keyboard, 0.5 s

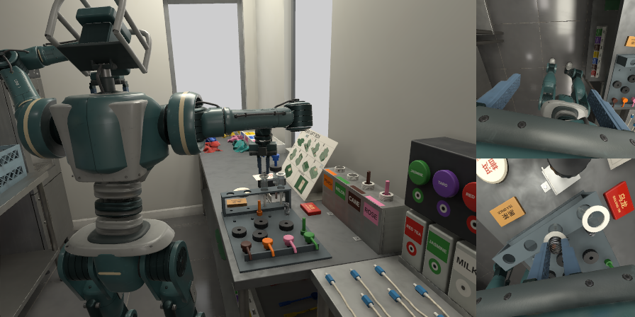R 87 413 1215, 0 100 0, 99 0 -16, 20. L -484 108 1181, 0 100 0, 100 0 -8, 110. Base. Camera 595, -1 28 96, 100 5 0

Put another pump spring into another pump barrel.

R> f5 z15
